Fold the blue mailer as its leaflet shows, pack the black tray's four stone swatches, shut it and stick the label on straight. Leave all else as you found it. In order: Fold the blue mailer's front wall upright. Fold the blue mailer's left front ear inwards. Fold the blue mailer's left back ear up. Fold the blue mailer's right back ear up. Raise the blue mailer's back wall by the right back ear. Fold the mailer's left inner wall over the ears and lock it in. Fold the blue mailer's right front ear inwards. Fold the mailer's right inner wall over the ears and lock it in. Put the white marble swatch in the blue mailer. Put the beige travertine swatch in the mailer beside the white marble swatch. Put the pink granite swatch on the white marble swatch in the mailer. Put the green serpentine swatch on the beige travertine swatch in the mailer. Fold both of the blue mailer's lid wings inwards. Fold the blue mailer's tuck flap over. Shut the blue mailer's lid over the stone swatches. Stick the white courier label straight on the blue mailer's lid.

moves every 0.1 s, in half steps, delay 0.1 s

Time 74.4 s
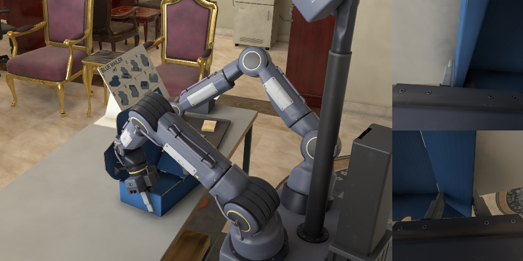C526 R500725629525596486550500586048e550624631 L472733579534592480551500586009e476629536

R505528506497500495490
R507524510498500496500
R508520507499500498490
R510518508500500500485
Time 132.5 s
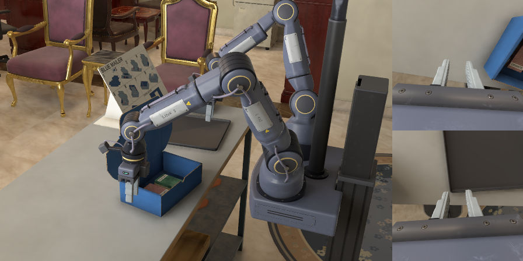C526 R516705697494600501524500597030e582600704 L458705554493600501523500597030e529606551

hold
hold
B498506498
B495516494
B492528490
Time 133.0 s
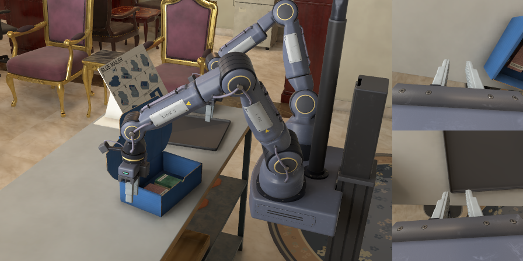C526 R516705697494600501524501597030e582600704 L458705554493600501523500597030e529606551

B489539486
B487548483
R501498497 B485557479
B483563477
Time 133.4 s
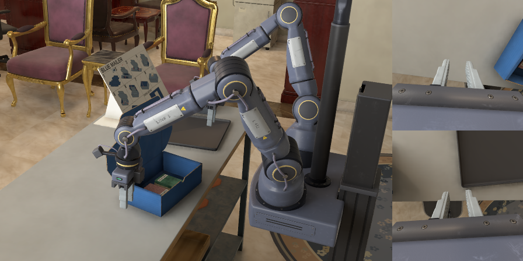C526 R518705685494600501527501596030e584600689 L455705544493600501527500596030e526606538

B482567476
B482567476
B482567476
B483564476
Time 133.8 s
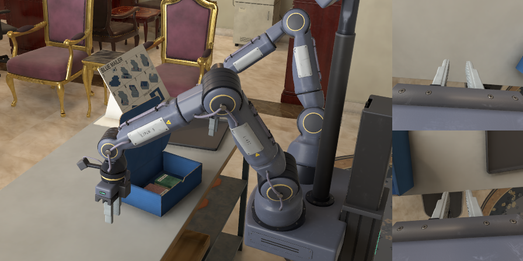C526 R520705663494600502534501594030e586600663 L447705526494600502533500594030e518606516

B485557479
B486551481
B488541486
B491530489
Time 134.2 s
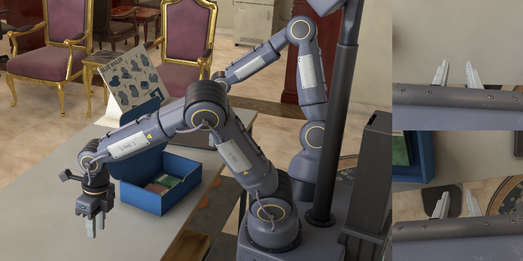C526 R520705643494600502539500592030e587600639 L439705511494600503539500592030e509606497

B495519493
R503500503
hold
hold
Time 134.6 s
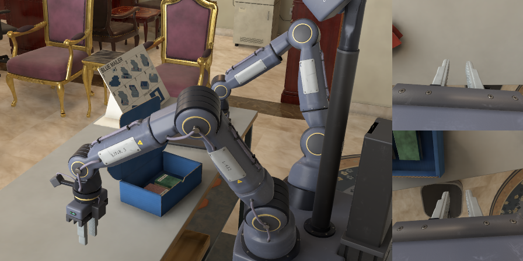C526 R520705635494600502542500591030e586600630 L436705506494600503541500591030e506606490

hold
hold
hold
hold
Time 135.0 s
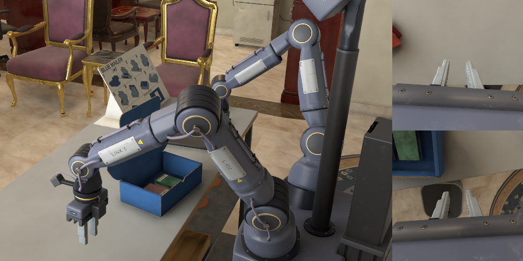C526 R520705635494600502541500591030e587600630 L437705506494600503541500591030e506606490

R483490521498494505481 L504490542505510502470
R466480542496488511470 L507482583510518502500
R456474553495486513500 L507476607512522503500
R456474553493484514500 L507476607512524503500
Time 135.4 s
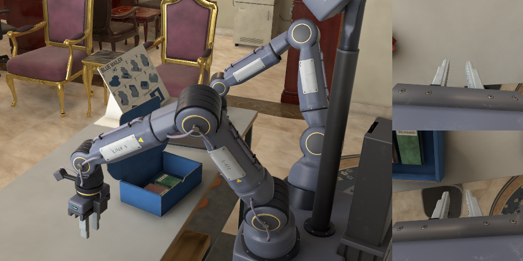C526 R516703639491600501538503593024e586601631 L437704514493600506547498588030e506606491

R455474551493484514500 L506476605512524503500
R455474551495486513500 L507478602513524500500
R455474551496486515500 L508478604513524500500
R456476549496486515500 L507478602512522503500
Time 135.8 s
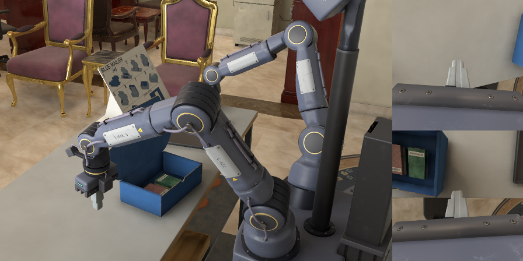C526 R508699649482598495528510595000e585604636 L438700533493599515559492580000e504606494

R454478549495484513500 L506476605512522503500
R453484546495484513500 L506476605514524502500
R449496541493486514500 L502480600514524502500
R448504535492488512500 L495486599514524502500
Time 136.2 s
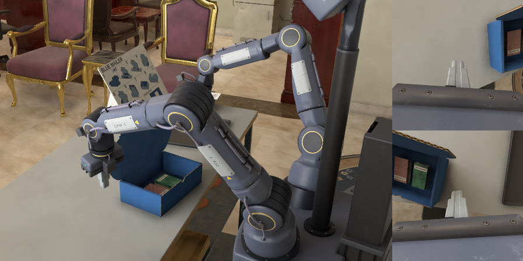C526 R497694660473596489515516598000e581608642 L439695557496597525573486567000e500608499

R450510525494488511500 L477502590516522501500
R455512512495490509500 L462518575515518500500
R461510500497492508500 L466522560513514500500
R466508494498494505500 L484518547511510499500
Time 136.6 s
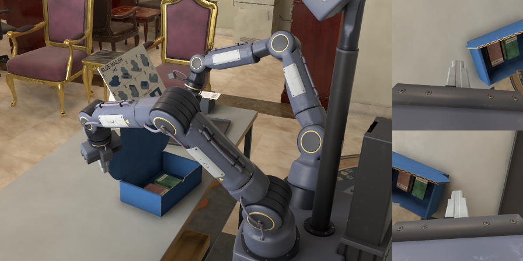C526 R487696666468593482505521598000e575616649 L434695576500594535583480553000e491615506

R486504489500496504500 L504506527507506501500
R501500484 L514500507
R518498481 L523498494
R526500479 L530500488
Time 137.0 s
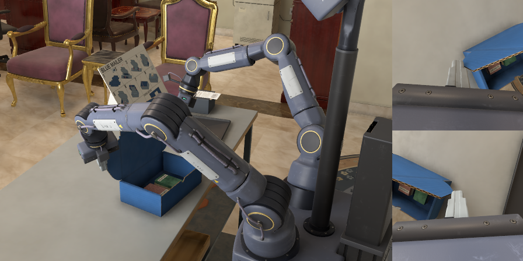C526 R482698665466592480501522598000e572618650 L433697582502592540585478547000e488618509

R530502473498502501500 L538502487500498500500
R532504465497504499500 L547504487499496498500
R529504458498506496500 L551506492498492496500
R523504454499510494500 L550504499496490495500
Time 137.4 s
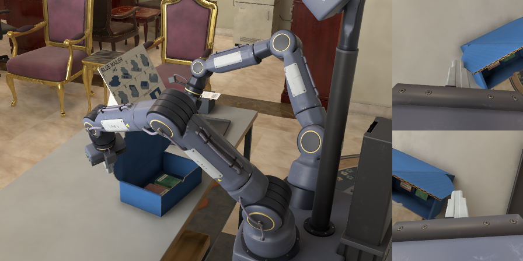C526 R488698660465592480503522597000e577614648 L439698579501592539585479549000e492614506

R512502450498514492500 L548502509496486495500
R504500447497516493500 L546500519496484495500
R494498443497516493500 L543498526495484494500
R487498442498518492500 L539496533493484494500
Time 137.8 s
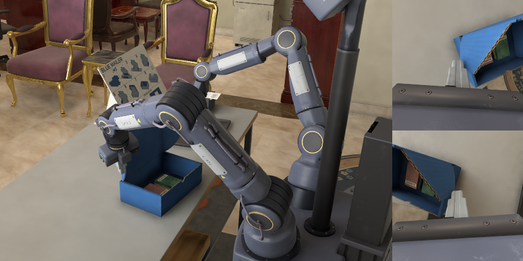C526 R491698652468593483513522597000e579610643 L449698580499593537579478557000e497610506

R474496444499520494500 L531496534494486496500
R464496450498522496500 L520494535496488495500
R450494459499524498500 L510492531498490496500
R442494469499524498500 L500492524499492498500
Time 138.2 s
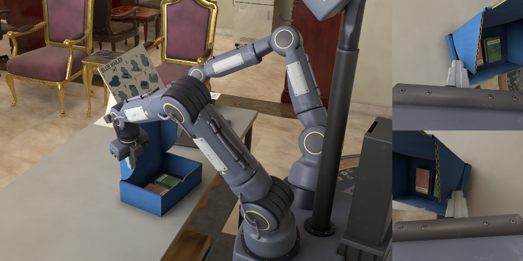C526 R487698641470594486527522594000e574608638 L454697587499594533572478565000e499609512

R436496481500516500500 L495490518
R436498494 L491490515500498500500
R439500506 L489490514501498502500
R450504512 L491492513
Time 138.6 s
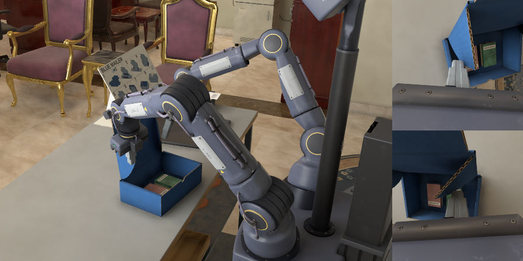C526 R476697637470595489538522590000e564611634 L453696591499595532570478568000e498609515

R466504511 L494494511500498500500
R482504508 L499496512500496500500
R494500505 L501498511
L503500512503494501500
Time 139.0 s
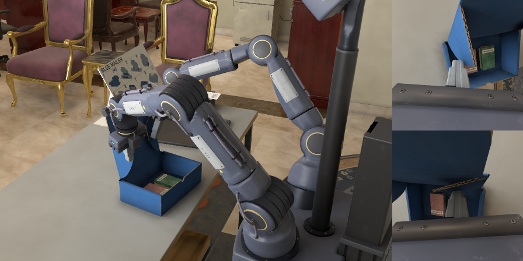C526 R466698639470595489538522590000e557615634 L451695593498595532568478570000e498610517

R514496496 L506502522502490499500
R530494493 L508504532500486500500
R550490495 L505508544500488500500
R564488501 L498510549
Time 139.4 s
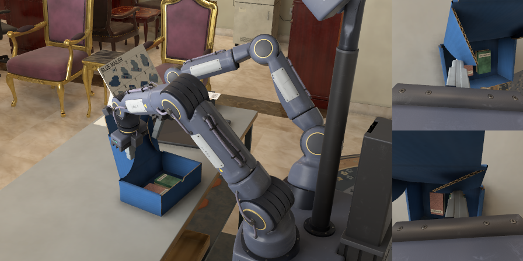C526 R468697638469595490538522590000e559614634 L452695598496595532564477574000e498610520

R566486518500490500500 L485510544
R557488533500478500500 L476508535
R543488551499472503500 L478506523
R532490556503476505530 L484504514
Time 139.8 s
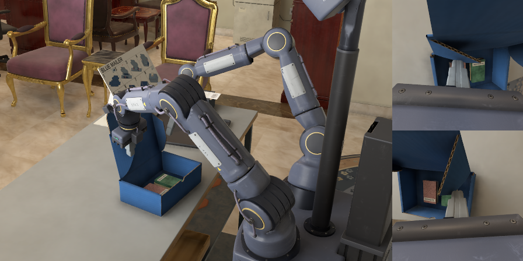C526 R480695642470594488531522592000e570609637 L450697607495595532562477575000e495614528

R524494529511492510500 L494500505
R519500493518510516500 L501498497
R517502470524520520500 L518492481
R517504470524522520500 L533490461
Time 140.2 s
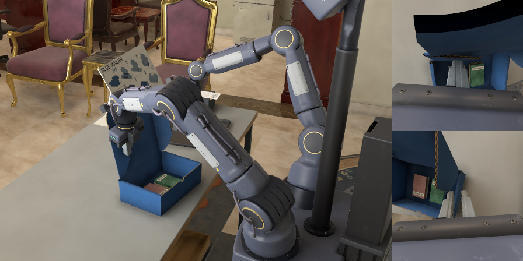C526 R486694648464593491523518596021e577607638 L448698609495595532562477575000e494616530

R517502470524522520500 L536490439501504502500
R516502473523522520500 L529494425500510500500
R515502471523522520500 L511494418500518500500
R516502473521520517500e487476414 L493496426500524500500
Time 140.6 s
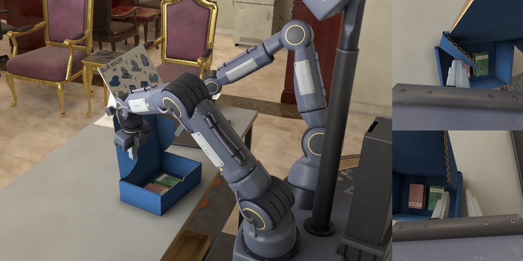C526 R489695642452586514537506593030e581599626 L454696598496594533564477574000e498610520

R511500480514514511500e489486437 L489498452501520502500
L495498480
R503498501501502502500
hold
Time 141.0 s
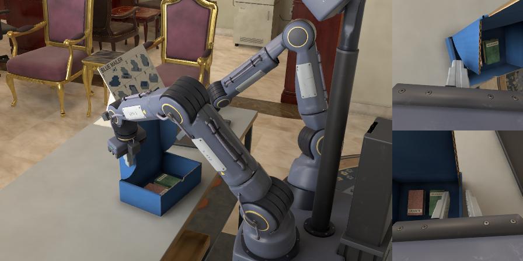C526 R491696638446580527545500589030e580596613 L452696587499594534573478565000e498609512

hold
hold
R502500499
R495502504502500504500 L513484505500496500500
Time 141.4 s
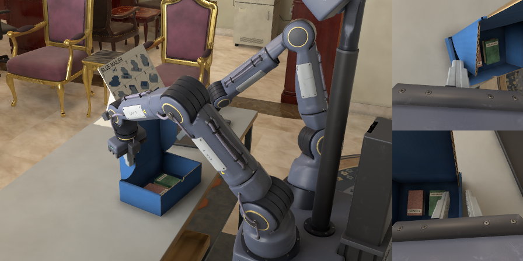C526 R491696639446580527545500589030e580596613 L452696588499594533573478565000e498609512

R480508514504500509500 L538450516505490502500
R469508519505500511500 L560420525508484503500
R471504518505498506500 L569410530509482505500
R480500514502494504470 L562414540509482505500
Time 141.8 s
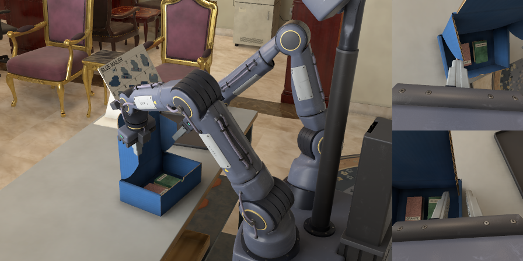C526 R486697641442576529545500589030e574597609 L460685591495593537568476570000e505604510

R493500510500492500500 L551416554508482503500
R501498506500494500500 L538420568507484501500
R503498501500496500500 L525428583506486499500
L513438591506488499500
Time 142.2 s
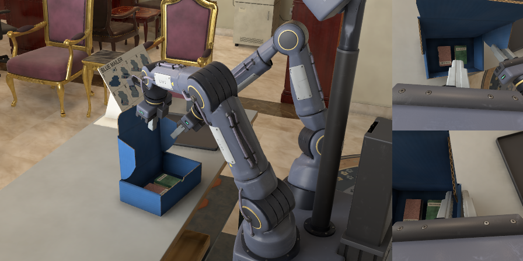C526 R484697643441576527541500591010e573598613 L470668603488591541559474576000e513600511

L504444595504488500500
L501444598504488500500
L500446601504490500500
L485454597504492500500
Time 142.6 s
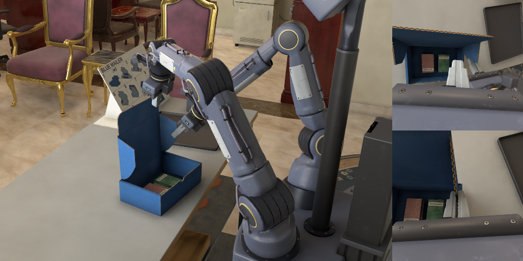C526 R484697643440576526541500591002e574598614 L470657623485590542552471580000e512602525

L455476584504494498500
L443506563
L460548534
L492558506
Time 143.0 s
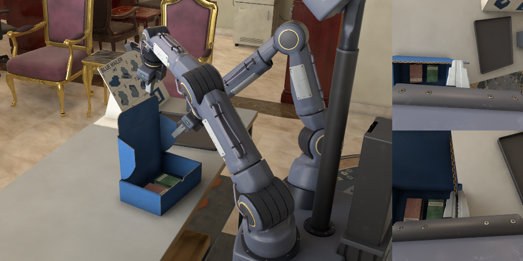C526 R484697643440576526540500592002e574598614 L462654639485589543549469582000e508611544

L525538482499500498500
L546516470497502495500e506478464
L549514469495504494500e503482468
R500500500502502499500 L548522469493504490500
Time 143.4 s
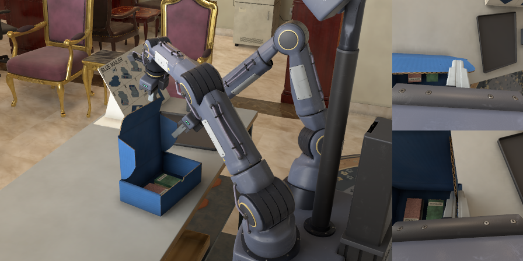C526 R484697643440575526540500592002e574598613 L467662636487590542549469581000e508610541

R502500499503502501500 L549534469492504488500
R505504497503502503500 L549546469493504490500
R507504497504502505500 L546558470
R506504495504502505500 L534564478496502495500
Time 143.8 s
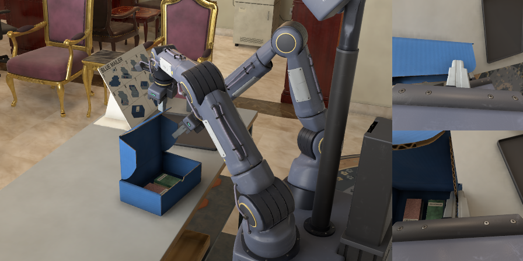C526 R485698643437573527540500592002e572597607 L476669631493592539549469581000e508608536

R505504496503502503500e468510435 L520566486
R505504497504502505500e470514439 L507562497
R505504497504502505500e472516444 L498554501
R504502498504502505500e479514459 L489542505500500500500
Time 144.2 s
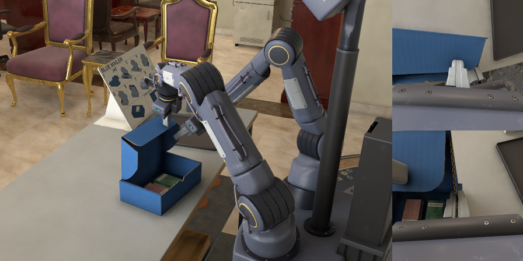C526 R486698642434569530541499591002e565599592 L479681630494592538549469581000e508608535

Re487508477 L481532511
L477522513
L483514510
hold
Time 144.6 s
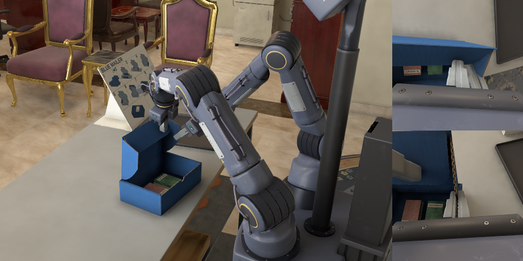C526 R486699642434568530541499591002e563601587 L475687632495592538549469581000e505611538

L504498498
L514490492
L526476484
L528462480
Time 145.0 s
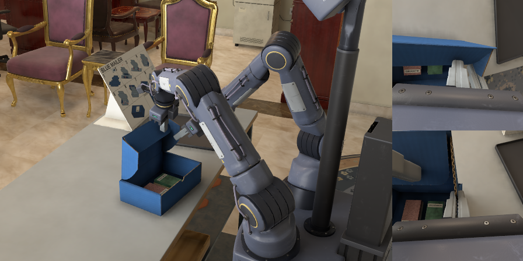C526 R486699642434568530541499591002e563601587 L476686631494592538549469581000e505610538

L523448483
L505442482498500501500
L474444477496500500500
L446456470492500502500
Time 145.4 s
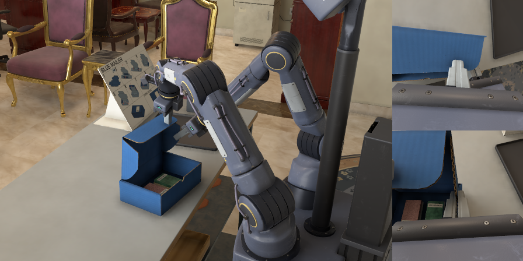C526 R486699642433568530541499591002e562601586 L479676627494593538549470582000e509606533

L427476461490500502500
L438492465491502504500
L464498479
L493498494498500501500
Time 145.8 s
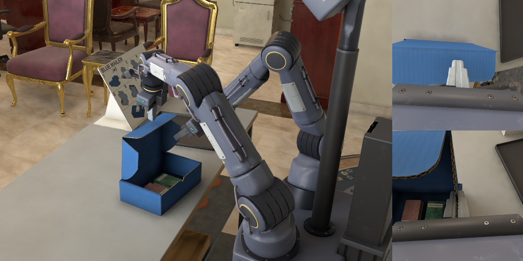C526 R486699642433568530541499591002e563601587 L466671620493594532550476583000e506607532

hold
hold
R502500499500500500514
hold
hold
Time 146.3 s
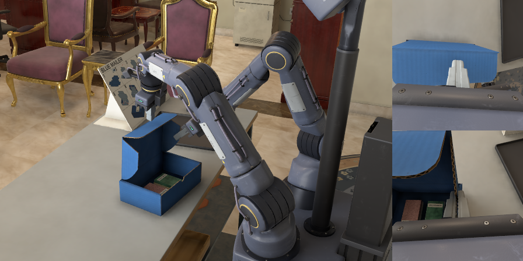C526 R486699642433568530541499591002e563601587 L466671620493595532550476583000e506608532

hold
hold
R502498499
R517500490500500500540 L490498507
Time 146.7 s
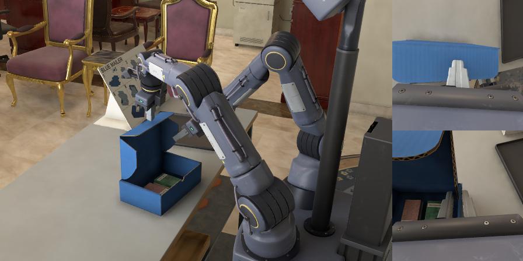C526 R486699642434568530541499591016e562601586 L466671620493595532550476583000e506608532

R553506471498502496540e522494466 L465496520
R579512453497504493540 L450504530
R584520437493506485540 L452518531
R575528428488510479540 L468538521
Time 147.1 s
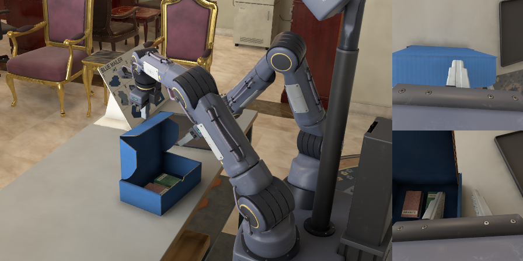C526 R495700637436570530542499591056e567600581 L460671624493595532550476583000e503612537

R564534420484514474540 L488556508
R549544416483514473540 L502556499
R525556416486510474538 L507532497
R499562426488506479500 L514508492
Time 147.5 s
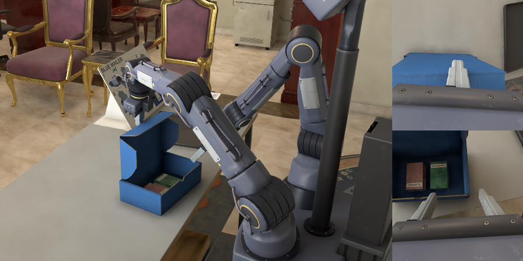C526 R508707622450582528549500587086e578595585 L456681627493595531550476583000e499616541

R476564438491502484500 L530502480
R461560454492500488500 L547504472
R454550471494500492500 L554508469497500497500
R458534484496500495500 L550512470494502496500
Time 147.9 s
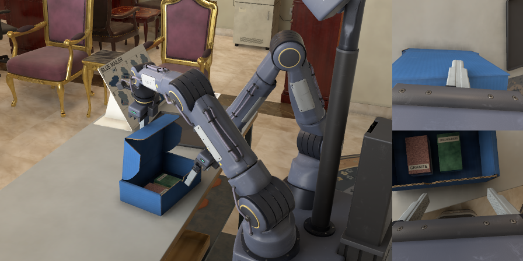C526 R504720609462589524552499586110e565600584 L461683624493595532550476583000e502612537

L542514476494502496500
R495502498 L537514479494502496500
L529514482
L526514484497500497500
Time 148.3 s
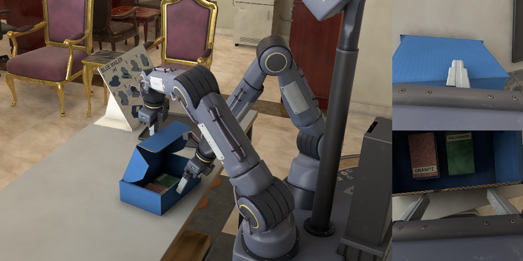C526 R499725607464591522552500586110e558604586 L469686619495596528550478584000e504609533

L528520485496500495500
R511490499 L530524484493502494500
R540474495502502504500 L530528484493502494500
R562454496503502507500 L528532485494502496500
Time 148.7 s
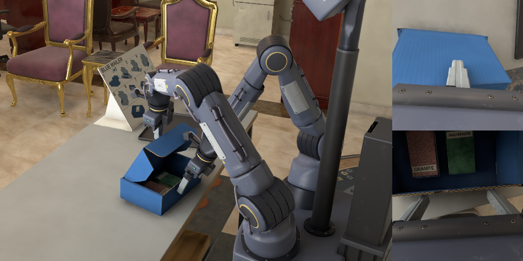C526 R499724607464591522551500586110e559603586 L473688616496596527550479584000e506608532

R567432507507500510500 L526520486497502497500
R550424523506500508500 L525520487497502497500
R528422538505500506500 L519524489496500495500
R498434549503502505500 L516522491
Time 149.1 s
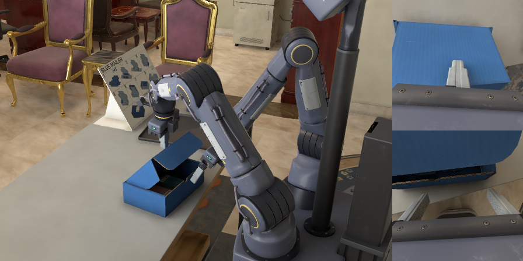C526 R511712608459588524551500586110e577595585 L478694613499597524551480584000e506607532

R469460552 L512518492497500497500
R452490544 L510516493
R455514532 L513520490
R462520522500504504500 L519530485493502494500
